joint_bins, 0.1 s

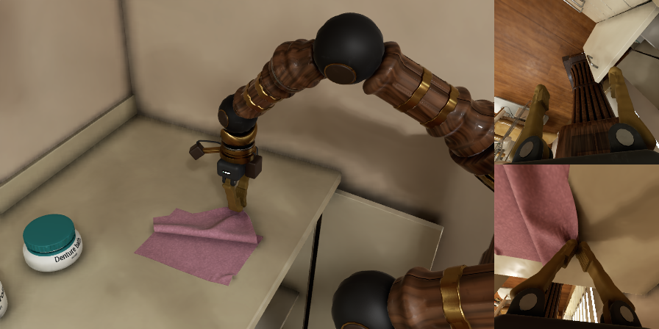R joints 129 13 -46 96 42 -44 -26, 383 -542 939, 0 0 -100, -72 -69 0, 0. L joints 142 -8 37 94 -22 -52 49, 430 -4 1033, 0 0 -100, 0 -100 0, 100. Torso joints 405. Camera 648 262 1631, -27 -77 -58, -95 32 2

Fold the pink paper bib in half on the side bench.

130 133 123 128 127 127 127 0 128 128 128 128 128 128 128 255 128
